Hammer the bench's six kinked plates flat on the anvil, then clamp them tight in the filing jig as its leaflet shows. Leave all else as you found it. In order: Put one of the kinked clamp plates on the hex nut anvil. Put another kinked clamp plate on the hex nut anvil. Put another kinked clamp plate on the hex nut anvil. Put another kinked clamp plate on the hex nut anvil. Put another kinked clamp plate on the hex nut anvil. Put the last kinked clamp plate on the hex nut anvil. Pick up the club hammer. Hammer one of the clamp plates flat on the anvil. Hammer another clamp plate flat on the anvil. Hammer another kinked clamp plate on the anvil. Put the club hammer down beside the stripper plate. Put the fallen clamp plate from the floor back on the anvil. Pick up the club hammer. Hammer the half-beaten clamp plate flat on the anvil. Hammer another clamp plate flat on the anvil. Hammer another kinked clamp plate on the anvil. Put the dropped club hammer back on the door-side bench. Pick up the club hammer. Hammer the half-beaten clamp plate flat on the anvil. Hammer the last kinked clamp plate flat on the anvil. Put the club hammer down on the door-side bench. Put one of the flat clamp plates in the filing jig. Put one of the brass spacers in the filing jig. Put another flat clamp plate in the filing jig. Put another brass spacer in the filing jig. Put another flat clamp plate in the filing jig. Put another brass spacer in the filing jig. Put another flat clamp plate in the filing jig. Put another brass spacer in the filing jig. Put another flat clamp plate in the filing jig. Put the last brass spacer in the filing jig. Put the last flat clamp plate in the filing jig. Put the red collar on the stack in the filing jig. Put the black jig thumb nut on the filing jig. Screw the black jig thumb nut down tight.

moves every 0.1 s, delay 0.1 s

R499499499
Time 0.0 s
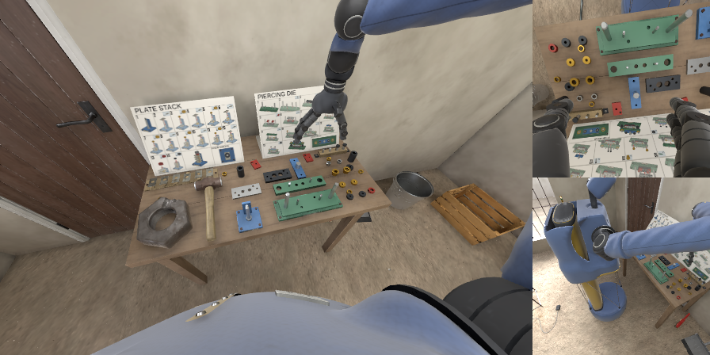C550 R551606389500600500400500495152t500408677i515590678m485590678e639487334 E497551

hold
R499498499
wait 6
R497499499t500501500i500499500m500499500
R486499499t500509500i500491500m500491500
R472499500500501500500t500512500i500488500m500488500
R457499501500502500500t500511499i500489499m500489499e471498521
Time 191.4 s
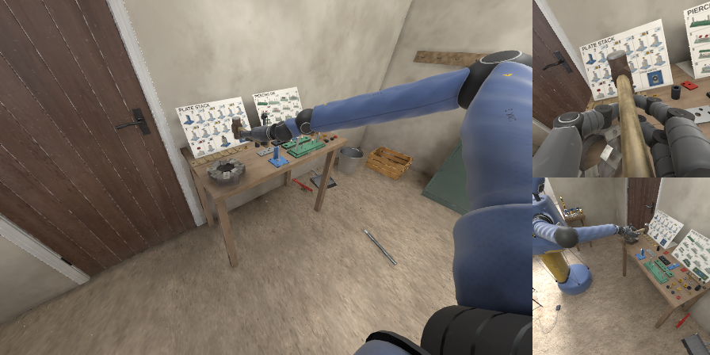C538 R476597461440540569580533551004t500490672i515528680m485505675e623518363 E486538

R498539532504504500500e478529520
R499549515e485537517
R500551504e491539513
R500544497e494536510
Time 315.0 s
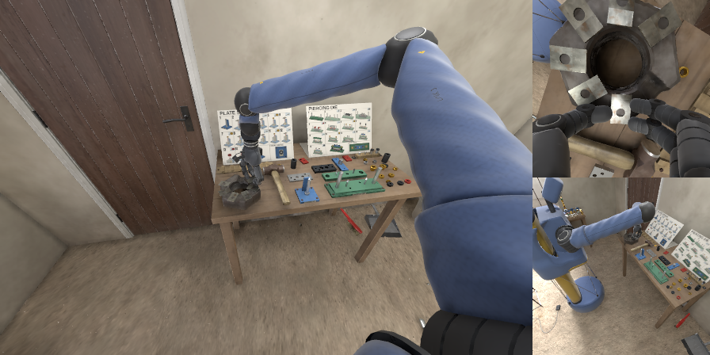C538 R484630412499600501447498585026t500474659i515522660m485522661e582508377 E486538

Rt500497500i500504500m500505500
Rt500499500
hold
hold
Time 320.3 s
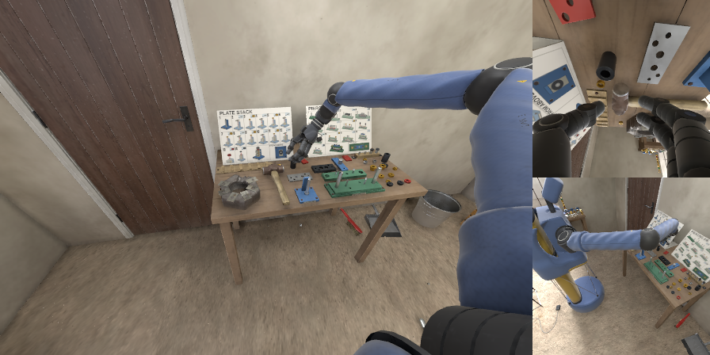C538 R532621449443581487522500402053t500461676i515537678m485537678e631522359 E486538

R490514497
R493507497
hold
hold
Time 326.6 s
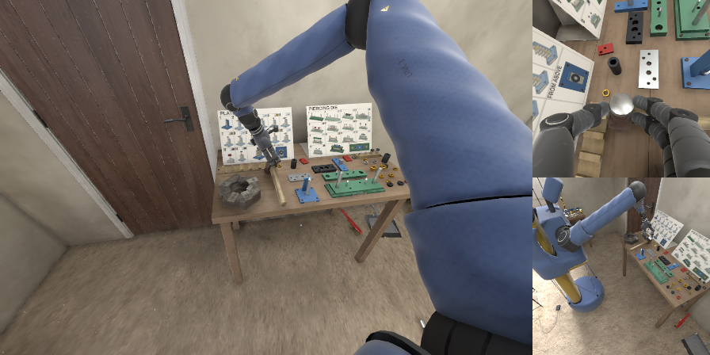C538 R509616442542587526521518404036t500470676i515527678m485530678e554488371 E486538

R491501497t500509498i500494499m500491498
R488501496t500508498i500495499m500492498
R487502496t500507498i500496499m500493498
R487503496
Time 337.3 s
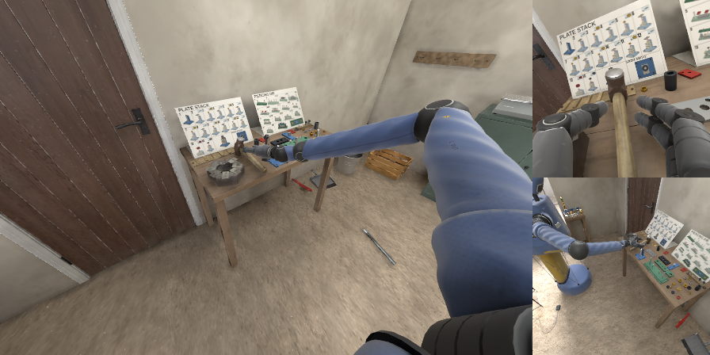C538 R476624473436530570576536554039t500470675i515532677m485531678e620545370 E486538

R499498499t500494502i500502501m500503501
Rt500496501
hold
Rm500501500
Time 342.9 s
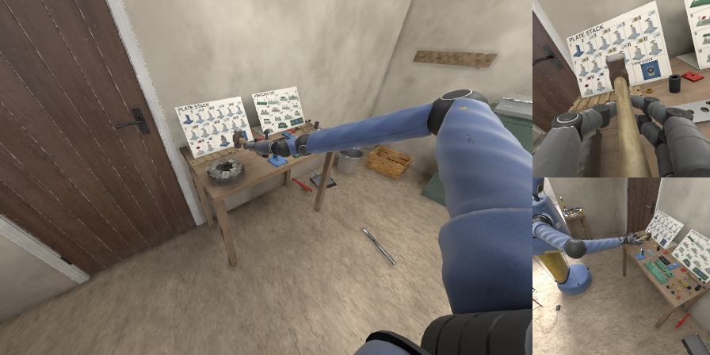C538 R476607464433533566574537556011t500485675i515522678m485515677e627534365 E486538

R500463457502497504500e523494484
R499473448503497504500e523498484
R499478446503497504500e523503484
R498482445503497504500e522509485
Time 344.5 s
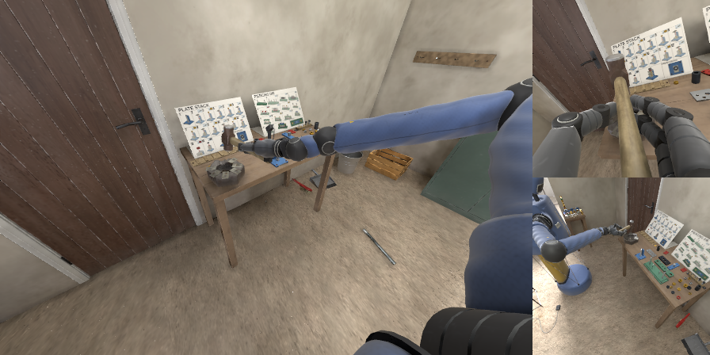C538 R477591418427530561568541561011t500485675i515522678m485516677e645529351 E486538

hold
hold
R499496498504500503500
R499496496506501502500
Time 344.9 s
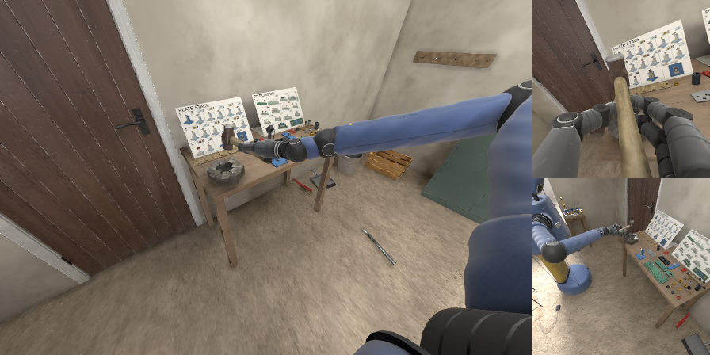C538 R477591418427529561568540562011t500485675i515522678m485515677e645530351 E486538

R500497493510502500500
R507534486506502495500e499512504
R520599476495501488500e497525508
R515578482494501492500e500524506
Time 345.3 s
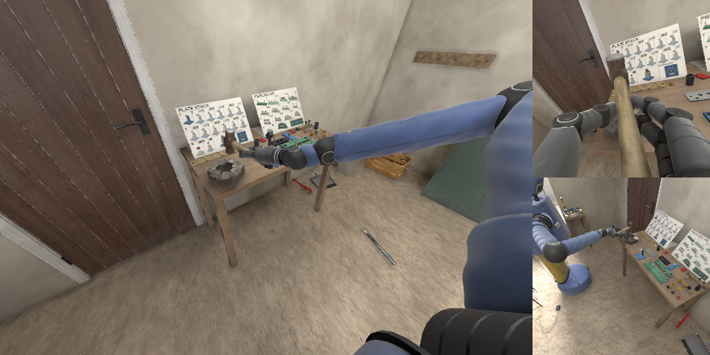C538 R483616411433540562574531560011t500485675i515522678m485515677e643532354 E486538

R492464505506500507500e506502496
R479400517513500513500e504483493
R483420511511500510500i500476491m500480492e503488495
R502511492501500500500e505513499
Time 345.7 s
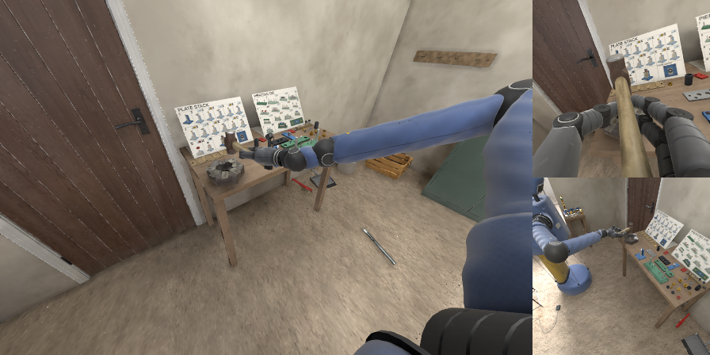C538 R477592416430527566571533563011t500486674i515524679m485517678e643528353 E486538

R520596481491500491500e502534505
R517577485e504528503
R492463506506500506500e507500496
R478398516512500512500e504481493
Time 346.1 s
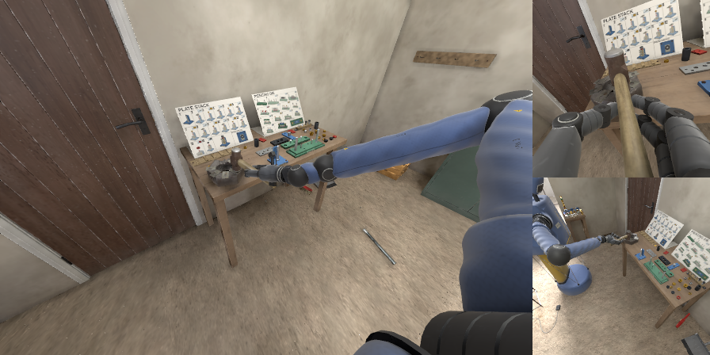C538 R479603414431532565572533561011t500487674i515525679m485517679e643534352 E486538

R482418510511500510500e503486495
R502511492501499500500e506512498
R520596481491500490500e502534505
R517577485493500493500e502528504
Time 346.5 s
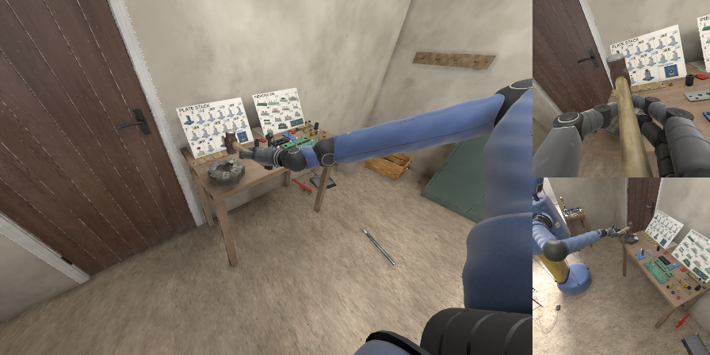C538 R481610413432537563573532560011t500487674i515525679m485517678e643533354 E486538

R492460506506500507500e505499496
R478398516513500512500e504481493
R482419510511500509500e503487495
R501511492501499500500e504512499
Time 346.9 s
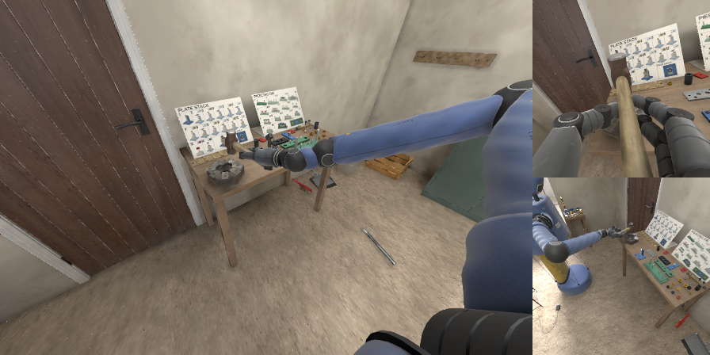C538 R477592416430527566571533562010t500488674i515525679m485516678e643529353 E486538

R521595481491500491500e504533504
R517576485493500493500e504529503
R492460506507500507500e507501495
R477398516513500513500i500474490m500487494e503481494
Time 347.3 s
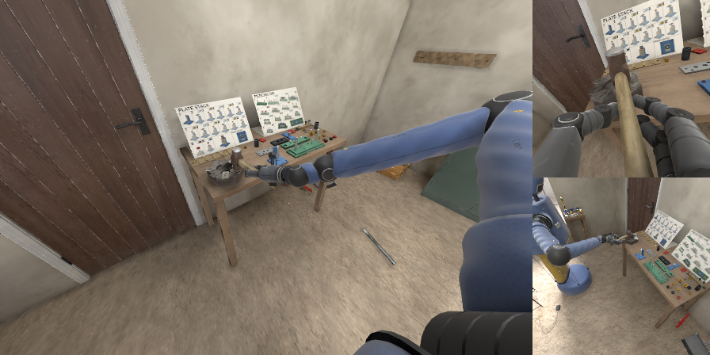C538 R481611412431536563573533560008t500489673i515526680m485513677e643534353 E486538

R481417510511500510500t500518491m500485493e504486495
R501508493501500500500e506512499
R521595481491500490500e503533504
R517576486493500493500e504527503
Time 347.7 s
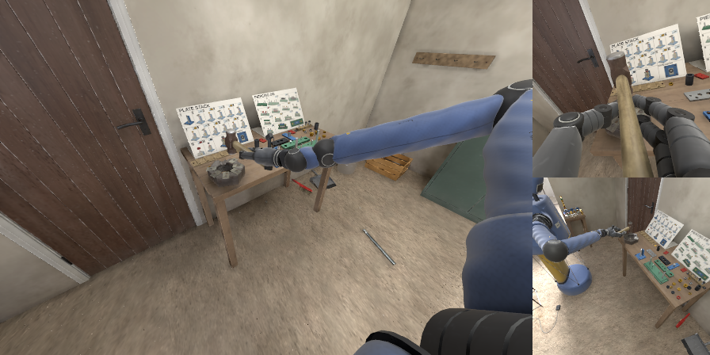C538 R483617412433540562574532559007t500488674i515526679m485511676e643533354 E486538

R492461506507500506500e506500496
R478398516513500513500e505482493
R481417510511499510500e505487494
R501510492501499500500e505511499
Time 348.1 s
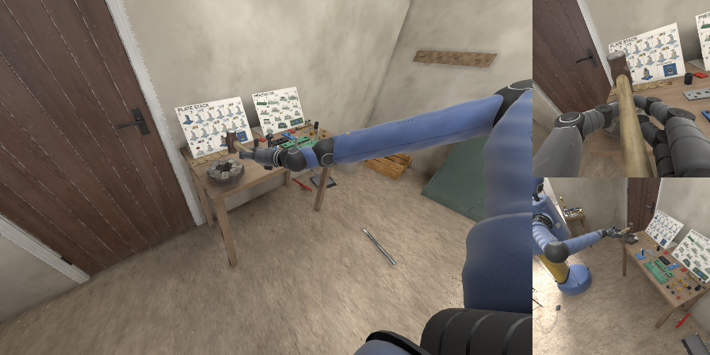C538 R477592416429527565571533562007t500489674i515527679m485511676e643528353 E486538

R520594481492500491500e503532505
R517575485e502527504
R492463505507500506500e505503496
R478396516513500513500e506482492
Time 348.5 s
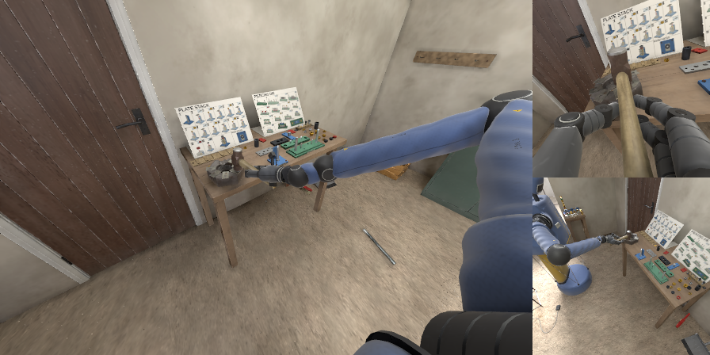C538 R481611412431536563573533560007t500490673i515528680m485511676e642534353 E486538

R482417510511500510500e504488494
R501509493501500500500e506512499
R520596481491500490500e503533505
R517577485493500493500e502528504
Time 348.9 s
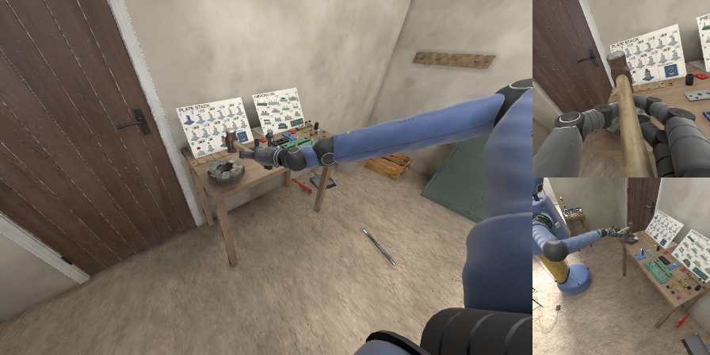C538 R481610413432537563573532560007t500489673i515527679m485510676e643533354 E486538

R492460506507500507500e505500496
R478398516513499512500e503481493
R481417510511499509500t500518491i500471490m500486494e504487494
R501511492501500500500e506513499
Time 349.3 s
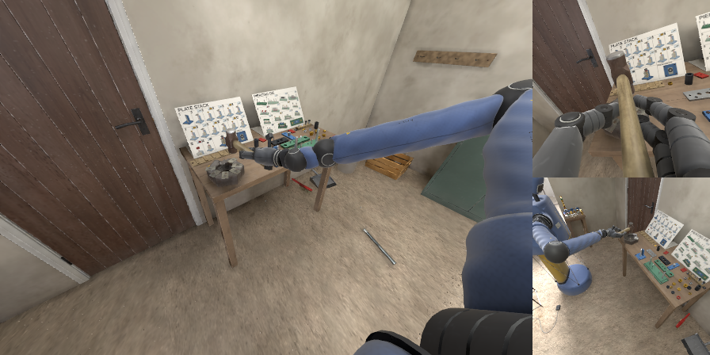C538 R477592416429527565571533563006t500490673i515527680m485510676e643528353 E486538

R521597481491500491500e502533505
R518577485494500493500e504528503
R492461506507500506500e507501496
R477398515513500512500e505483493
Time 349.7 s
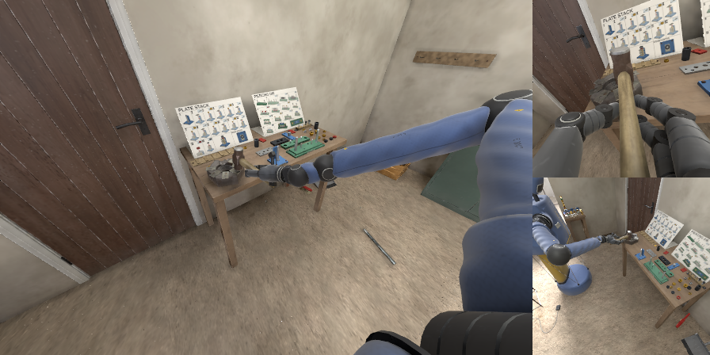C538 R479603414431532564572533561006t500491674i515528680m485510676e642534352 E486538

R481417510511500510500t500518490i500469488m500485493e504487495
Re504506498
R500495500e504512499
Re504511499
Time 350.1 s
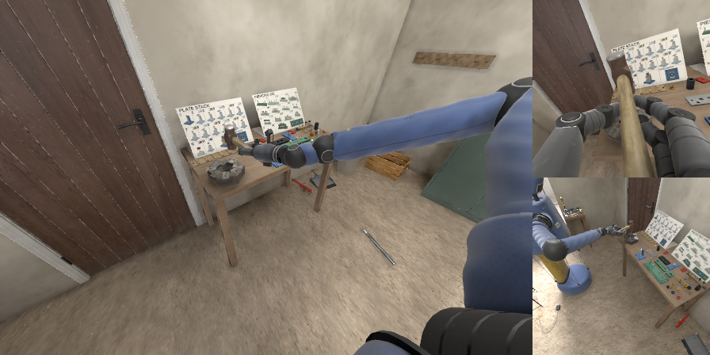C538 R477592416430527566571533562006t500491674i515528680m485510676e643528353 E486538

Re505510499
Re505510499
Re505511499
Re506512499
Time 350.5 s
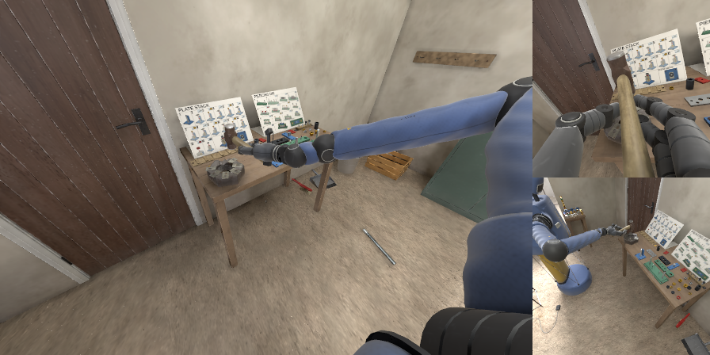C538 R477591416430527566571533562006t500491674i515528680m485510676e643528352 E486538

R497496497502499505500e506515499
R493497493498498511500e506520500
R500534485493499508500
R517598476488500496500
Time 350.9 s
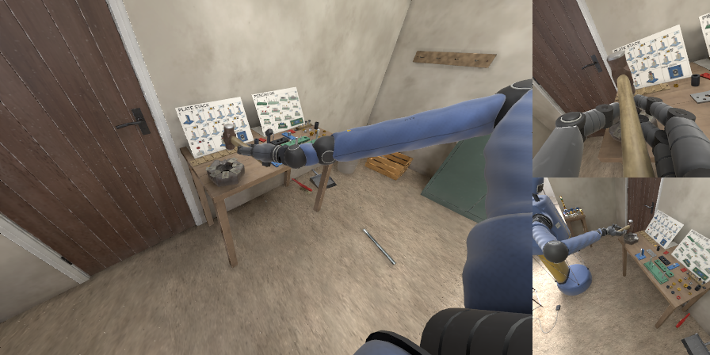C538 R476595414427527563568543560006t500490674i515528680m485509676e644532353 E486538

R517580482
R494467505506499506500e504495497
R478401516513499512500
R481420510511500510500e499483498
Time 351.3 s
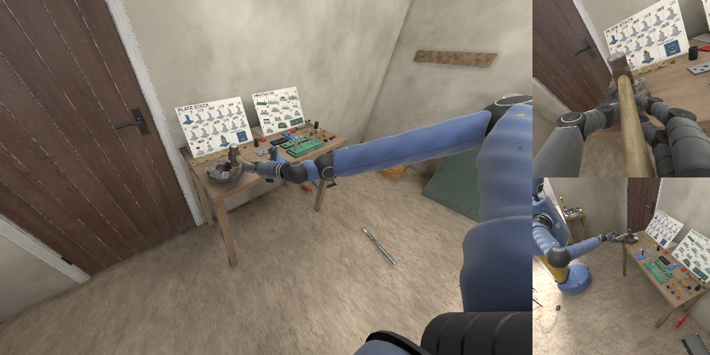C538 R476597413426526562567544560005t500491673i515529680m485509676e643533352 E486538

R502514492501500500500e504512499
R522597481491500490500e505532502
R518578485493500492500e505528502
R492461506507500507500
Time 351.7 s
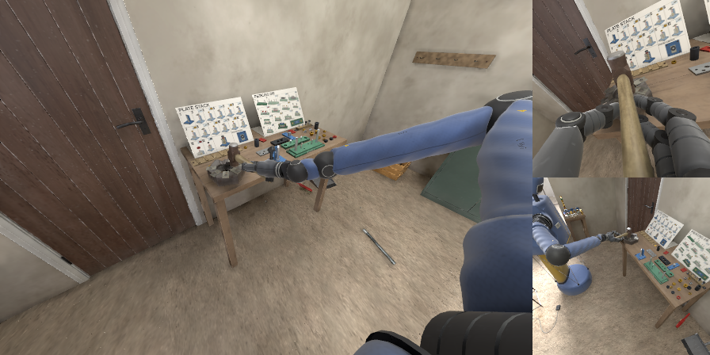C538 R480616409428535560569544557005t500490674i515528679m485507675e643539353 E486538

R477400516513500512500
R482420510511500510500
R502510492501500500500e503502499
R522596480491500490500e502521503
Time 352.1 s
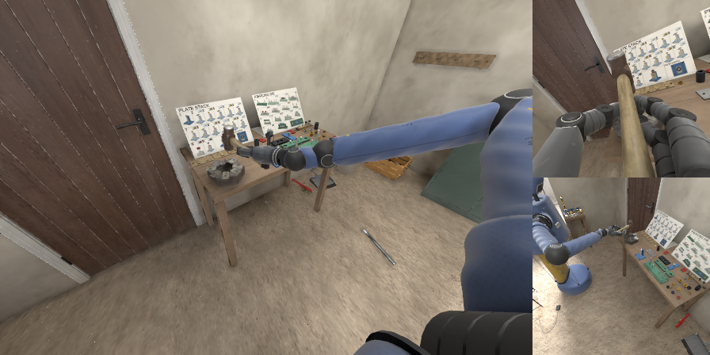C538 R476597413427527562567544560005t500491673i515529680m485508675e644534353 E486538

R517575485493500493500e501522503
R492462506507500506500e505500497
R478400517513500512500i500469490m500491496
R481419510511500510500e504488496
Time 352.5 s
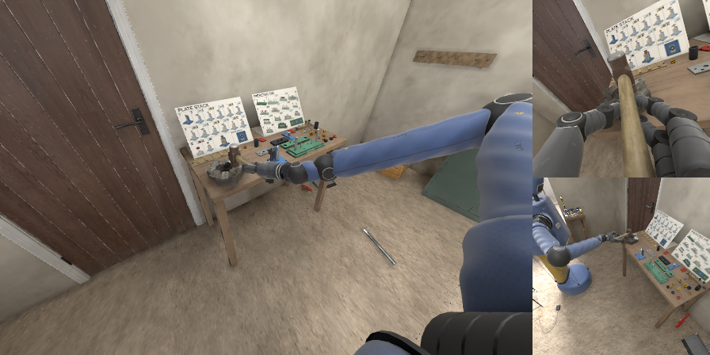C538 R476597413427527562567544560003t500492673i515529680m485506674e643533352 E486538

R501509492501500500500e505510499
R521593481492500491500e504530503
R518577485e505527502
R492461506507500507500e504500497
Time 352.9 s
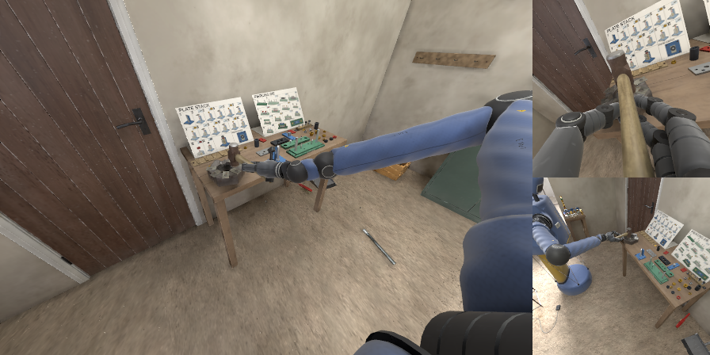C538 R481618409429537560570543557003t500491673i515529680m485505674e644539354 E486538

R477398516513500512500e503481495
R480417511511500510500e502487497
R501508493502500500500e505511499
R521594481492500491500e503533503
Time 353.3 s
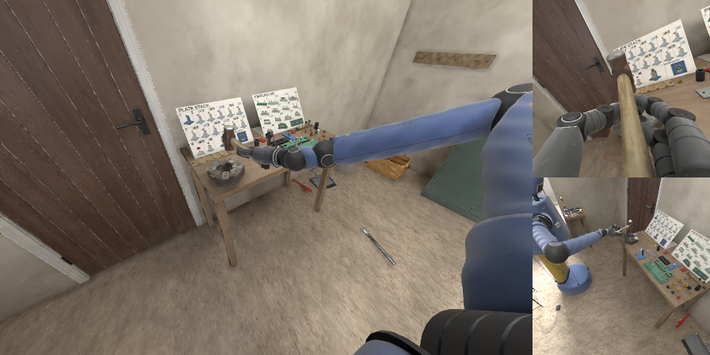C538 R476597413427527562567544560004t500492673i515529681m485506675e644533354 E486538

R518575485e504528502
R492461506506500506500e504500497
R477398516513500512500
R481418510512500510500e503488496
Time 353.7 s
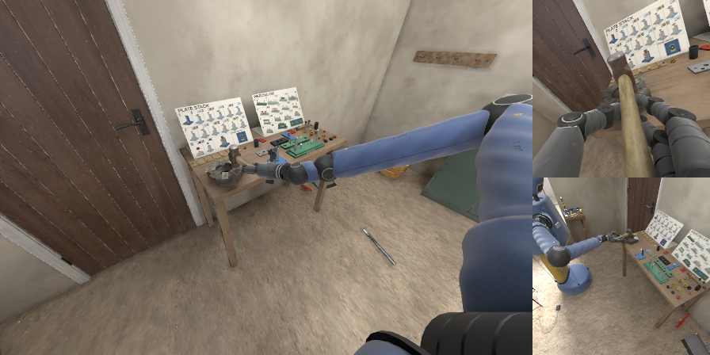C538 R476598413427527562567545559003t500493673i515531681m485506675e643533352 E486538

R502507493502500500500e504510498
R521593481492500491500e503531503
R517575485e504527502
R491460506507500507500
